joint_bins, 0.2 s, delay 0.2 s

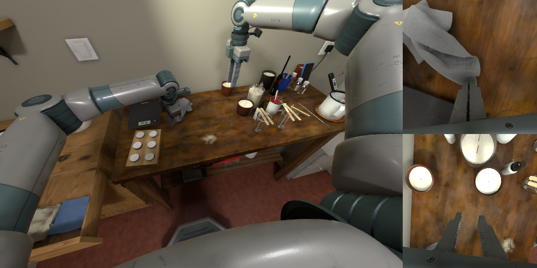R joints 113 39 -113 79 -71 86 -55, 695 -319 325, 0 0 -100, -100 0 0, 36. L joints 83 14 -89 90 69 -91 8, 667 11 163, 24 9 -97, -90 -35 -26, 2. Torso joints 709. Base. Head -14 50. Camera 131 -20 676, 62 -16 -77, -25 -97 0

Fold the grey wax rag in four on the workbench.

128 128 128 128 128 128 128 71 126 125 129 138 128 120 151 12 128 128 128 128 128 128
